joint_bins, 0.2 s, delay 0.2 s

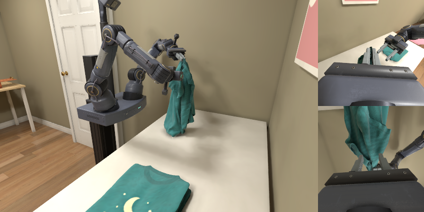R joints -21 38 -29 87 74 88 57, 502 -8 398, -8 97 -21, -100 -8 0, 46. L joints -112 -32 -75 115 -67 24 24, 494 84 484, 72 -60 -34, -64 -77 0, 5. Torso joints 586. Base. Camera 897 -923 580, -46 82 -34, 87 49 -1

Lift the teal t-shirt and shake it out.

125 131 131 129 131 122 128 107 128 128 128 128 128 128 128 10 128 128 128 128
